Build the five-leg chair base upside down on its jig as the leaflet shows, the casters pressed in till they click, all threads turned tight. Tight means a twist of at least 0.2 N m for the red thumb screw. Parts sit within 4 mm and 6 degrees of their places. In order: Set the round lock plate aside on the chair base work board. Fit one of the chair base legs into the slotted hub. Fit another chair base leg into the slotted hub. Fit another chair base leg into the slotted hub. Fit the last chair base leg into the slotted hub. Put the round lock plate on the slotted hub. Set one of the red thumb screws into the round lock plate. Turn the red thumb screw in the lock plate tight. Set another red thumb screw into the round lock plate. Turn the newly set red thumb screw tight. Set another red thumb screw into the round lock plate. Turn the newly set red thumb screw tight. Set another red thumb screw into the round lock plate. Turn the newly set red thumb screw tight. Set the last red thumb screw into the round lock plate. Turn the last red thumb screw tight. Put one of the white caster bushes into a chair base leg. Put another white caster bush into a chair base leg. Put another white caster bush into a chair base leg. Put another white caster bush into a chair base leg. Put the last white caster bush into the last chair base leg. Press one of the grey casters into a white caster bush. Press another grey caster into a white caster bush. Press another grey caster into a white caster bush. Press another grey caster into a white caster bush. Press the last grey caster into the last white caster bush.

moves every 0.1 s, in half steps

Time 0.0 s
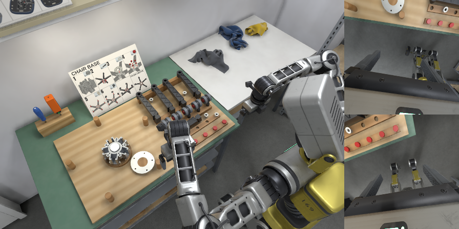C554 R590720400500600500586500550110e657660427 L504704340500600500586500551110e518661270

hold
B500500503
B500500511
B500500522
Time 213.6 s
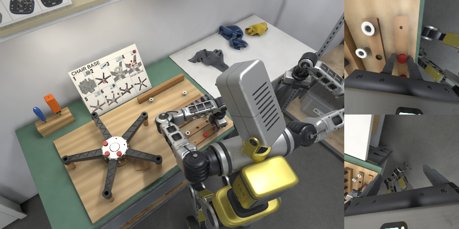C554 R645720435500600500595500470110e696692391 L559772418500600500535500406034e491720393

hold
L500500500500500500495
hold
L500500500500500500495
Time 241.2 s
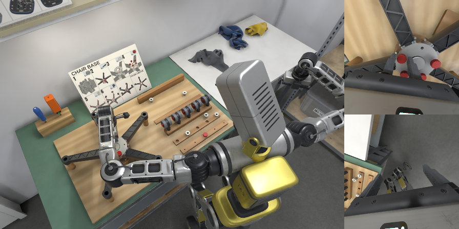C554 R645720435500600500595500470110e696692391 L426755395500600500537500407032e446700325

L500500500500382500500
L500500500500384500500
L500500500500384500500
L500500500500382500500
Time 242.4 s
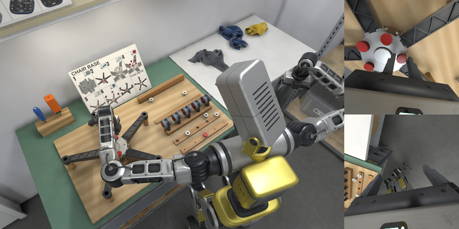C554 R645720435500600500595500470110e696692391 L426755395500600500519500598032e447701325

L500500500500426500500
L500500500500458500468
L500500500500484500500
hold
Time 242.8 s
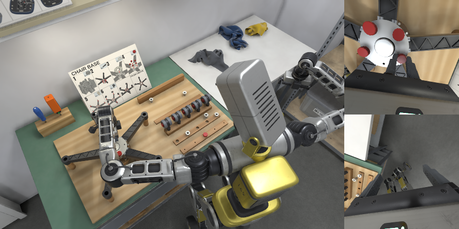C554 R645720435500600500595500470110e696692391 L426756395500600500472500596024e446700325

hold
L500498500500516500500
L500498500500544500500
L500498500500574500500
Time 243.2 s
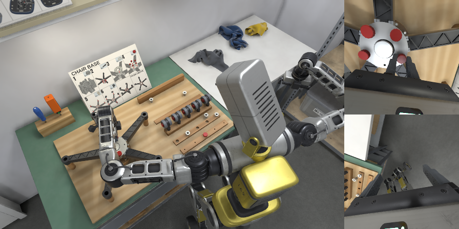C554 R645720435500600500595500470110e696692391 L426756395500600500487500599024e446700325

L500500502500600500500
L500500502500612500500
L500500502500616500500
L500500502500618500500
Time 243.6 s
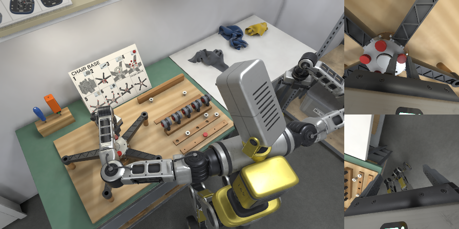C554 R645720435500600500595500470110e696692391 L426756394500600500563500578024e447700325

L500500502500618500500e498492502
L500500502500618500500
L500500502500618500500
L500500502500616500500
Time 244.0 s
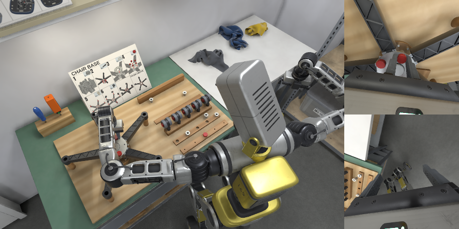C554 R645720435500600500595500470110e696692391 L426756394500600500600500499024e446700325

L500500502500616500500
L500500502500618500500
L500500502500618500500
L500500502500618500500
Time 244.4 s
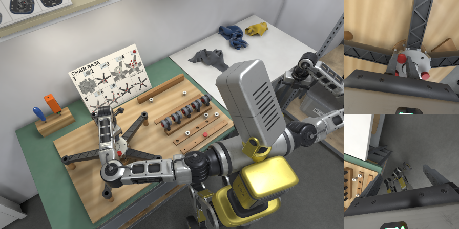C554 R645720435500600500595500470110e696692391 L426756394500600500562500422024e446700325

L500500502500618500500
L500500502500618500500
L500500502500618500500
L500500500500616500500e498492500
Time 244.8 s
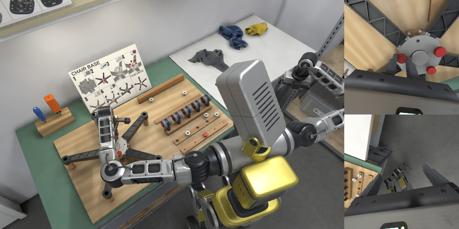C554 R645720435500600500595500470110e696692391 L426756395500600500477500403024e446700325

L500500500500616500500
L500500500500602500500
L500500500500574500500
L500500500500542500500
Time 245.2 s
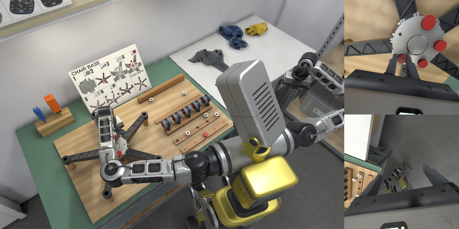C554 R645720435500600500595500470110e696692391 L426756395500600500418500443024e446699325

L500500500500518500500
hold
hold
L500500500500498500510
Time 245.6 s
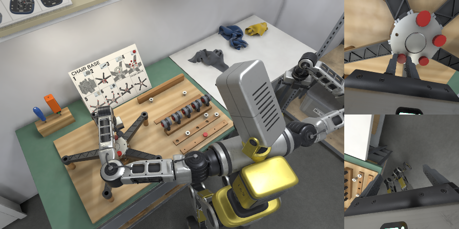C554 R645720435500600500595500470110e696692391 L426756395500600500413500450024e446700325

L500500500500498500508
hold
hold
L500500500500496500500
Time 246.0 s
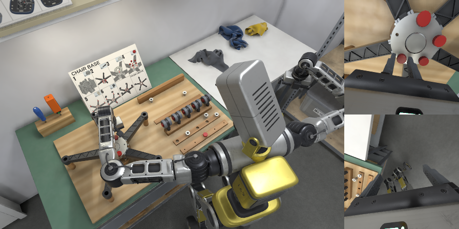C554 R645720435500600500595500470110e696692391 L426756395500600500414500450032e446700325

L500500500500470500500
L500500500500440500500
L500500500500412500500
L500500500500394500500
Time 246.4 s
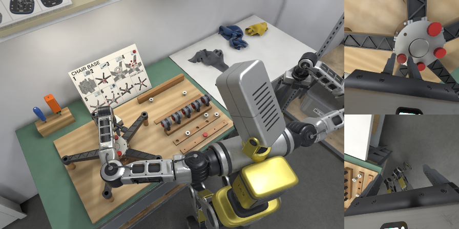C554 R645720435500600500595500470110e696692391 L426756395500600500442500419032e446700325

L500500500500386500500
L500500500500382500500
L500500500500382500500
L500500500500384500500
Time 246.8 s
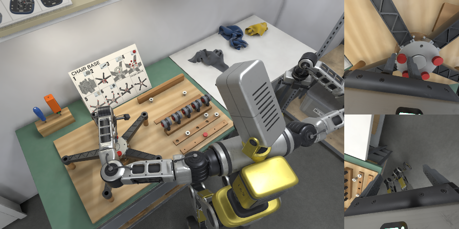C554 R645720435500600500595500470110e696692391 L426756395500600500526500404032e446700325

L500500500500384500500e500496498
L500500500500382500500
L500500500500382500500
L500500500500382500500
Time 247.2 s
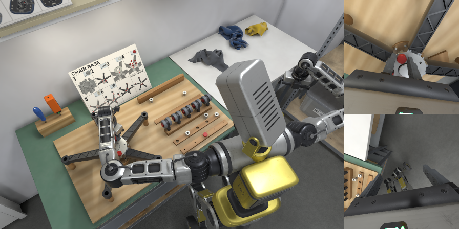C554 R645720435500600500595500470110e696692391 L426756395500600500592500460032e446700325

L500500500500382500500
L500500500500384498500
L500500500500384498500
L500500500500382500500e498492500
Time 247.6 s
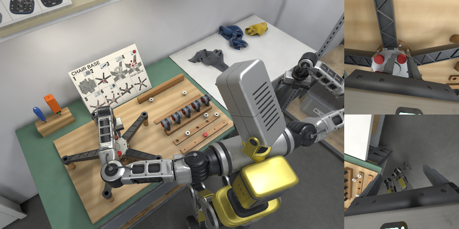C554 R645720435500600500595500470110e696692391 L426756395500600500589500546032e447701325

L500500500500382500500
L500498500500384500500
L500500500500384500500
L500500500500388500500
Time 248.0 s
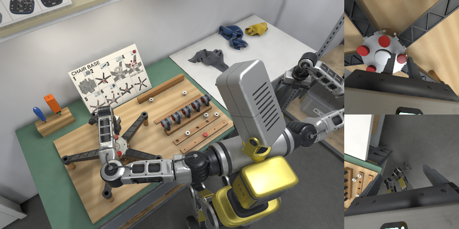C554 R645720435500600500595500470110e696692391 L426756395500600500530500595032e446700325

L500500500500412500500
L500500500500442500468
L500500500500470500500
hold
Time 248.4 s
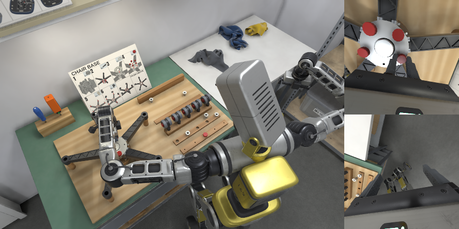C554 R645720435500600500595500470110e696692391 L426756394500600500471500596024e446700325

hold
L500500500500506500500
L500500500500530500500
L500500502500556500500
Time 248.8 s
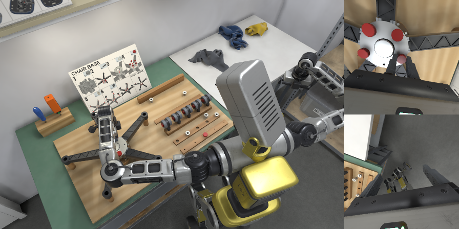C554 R645720435500600500595500470110e696692391 L426756394500600500481500598024e446700325

L500500502500582500500
L500500500500602500500
L500500500500610500500
L500500500500610500500
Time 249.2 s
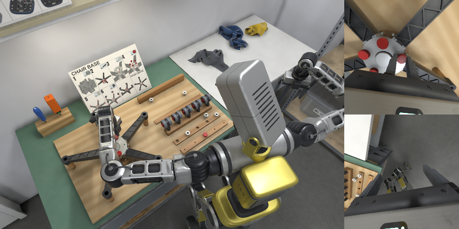C554 R645720435500600500595500470110e696692391 L426756395500600500550500587024e446700325

L500500500500610500500
L500500500500612500500e500496498
L500500500500612500500
L500500500500610500500
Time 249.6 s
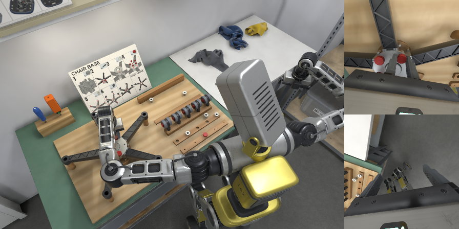C554 R645720435500600500595500470110e696692391 L426756395500600500598500520024e446700325

L500500500500610500500
L500500500500612500500
L500500500500612500500
L500500500500610500500
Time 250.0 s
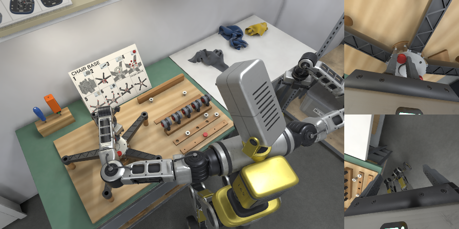C554 R645720435500600500595500470110e696692391 L426756395500600500580500440024e447700325

L500500500500610500500e498494504
L500500500500612500500
L500500500500612500500
L500500500500612500500
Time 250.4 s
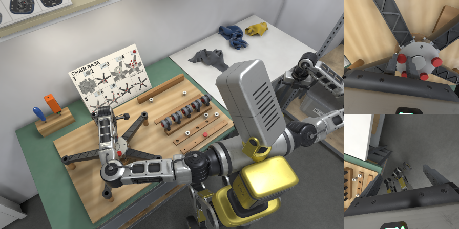C554 R645720435500600500595500470110e696692391 L426756394500600500509500400025e446700325

L500500502500614500500
L500500502502608500500
L500500500502586500500
L500500500500558500500
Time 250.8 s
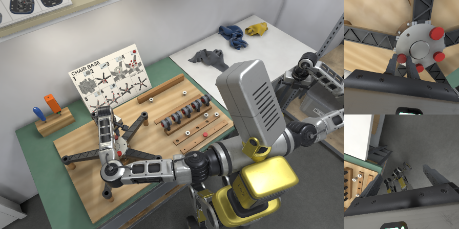C554 R645720435500600500595500470110e696692391 L426756395500600500443500418025e446700325

L500500500500530500500
hold
hold
L500500500500514500500
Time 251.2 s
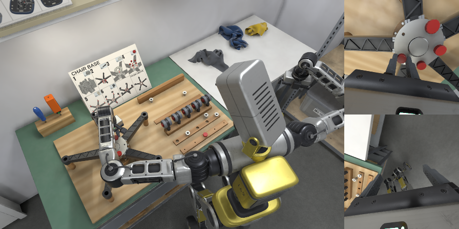C554 R645720435500600500595500470110e696692391 L426756395500600500429500430024e446700325

L500502500500526500500
L500502500500530500500
L500502500500530500500
L500502500500520500500
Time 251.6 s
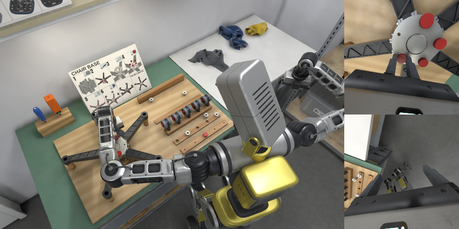C554 R645720435500600500595500470110e696692391 L426756395500600500416500446024e446700325

hold
hold
L500502500500502500515
hold
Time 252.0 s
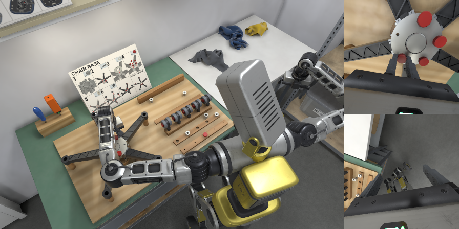C554 R645720435500600500595500470110e696692391 L426756395500600500415500448025e446700325

hold
hold
L500498500
L500490500
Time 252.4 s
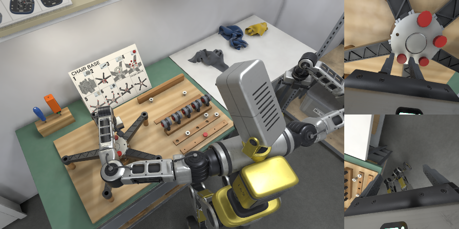C554 R645720435500600500595500470110e696692391 L426756395500600500414500449039e446700325

L502480500500498500500
L518472502500490500500
L540468505500482500500
L566470508500470500500
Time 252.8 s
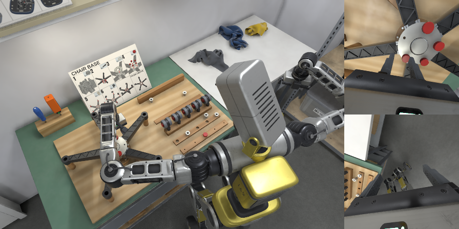C554 R645720435500600500595500470110e696692391 L432749395500600500420500440039e446699325

L589476510500460500500e498490498
L605482512500452500500
L613486513500446500500
L617490513498444498500
